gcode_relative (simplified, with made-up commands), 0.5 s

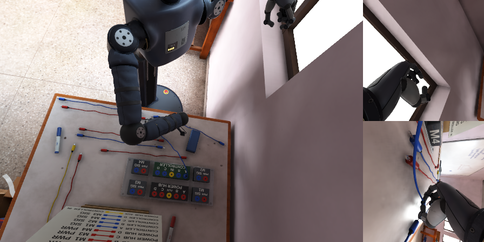R 245 -234 10, -72 -6 -69, 8 -100 0, 2, tips 17 34 106, 19 59 108, 6 43 66, -10 40 59, -21 40 53. L 387 212 587, 50 0 -87, -87 0 -50, 12, tips 17 -28 106, 17 -66 108, 6 -43 74, -10 -40 66, -21 -39 60. Base. Camera 552 -450 1044, -19 34 -92, 62 77 16

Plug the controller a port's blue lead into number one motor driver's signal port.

T1 G91 G1 X72.8 Y-8.1 Z61.8 A1.5 B-15.3 C6.4 S0.0
T1 M100 (thumb) 0.0 -9.5 6.1
T1 M100 (index) -1.7 9.1 7.0
T1 M100 (middle) 0.0 1.0 -2.3
T1 M100 (ring) -0.9 1.4 -1.8
T1 M100 (little) -0.4 1.2 -2.2
T2 G91 G1 X0.0 Y0.0 Z0.0 A0.0 B0.0 C0.0 S12.2
